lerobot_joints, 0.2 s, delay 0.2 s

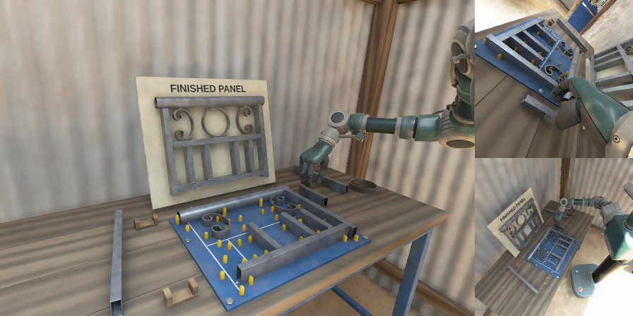R joints -29 54 27 95 93 -73 -72, 342 -434 68, 0 0 -100, 58 81 0, 33, tips 15 23 125, 23 71 126, 6 71 126, -10 40 66, -22 39 60. Torso joints 750. Base. Camera 265 415 400, 37 -88 -30, -92 -40 3
{"j1.pos": -28.5, "j2.pos": 53.9, "j3.pos": 27.3, "j4.pos": 95.4, "j5.pos": 93.0, "j6.pos": -73.3, "j7.pos": -71.7, "grip.pos": 34, "thumb_x.pos": 14.6, "thumb_y.pos": 23.0, "thumb_z.pos": 124.8, "index_x.pos": 23.4, "index_y.pos": 70.8, "index_z.pos": 125.6, "middle_x.pos": 6.5, "middle_y.pos": 70.6, "middle_z.pos": 125.8, "ring_x.pos": -9.7, "ring_y.pos": 40.3, "ring_z.pos": 66.1, "little_x.pos": -21.6, "little_y.pos": 38.8, "little_z.pos": 59.9, "t1.pos": 749.8, "forward.pos": 0.0, "left.pos": 0.0, "turn_left.pos": 0.0}

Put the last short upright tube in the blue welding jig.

{"j1.pos": -28.1, "j2.pos": 52.9, "j3.pos": 26.0, "j4.pos": 94.6, "j5.pos": 91.8, "j6.pos": -72.0, "j7.pos": -73.1, "grip.pos": 34, "thumb_x.pos": 14.8, "thumb_y.pos": 23.0, "thumb_z.pos": 124.8, "index_x.pos": 23.3, "index_y.pos": 70.8, "index_z.pos": 125.6, "middle_x.pos": 6.5, "middle_y.pos": 70.8, "middle_z.pos": 125.8, "ring_x.pos": -9.8, "ring_y.pos": 40.2, "ring_z.pos": 65.3, "little_x.pos": -21.4, "little_y.pos": 38.8, "little_z.pos": 60.1, "t1.pos": 749.8, "forward.pos": 0.0, "left.pos": -0.1, "turn_left.pos": 0.0}
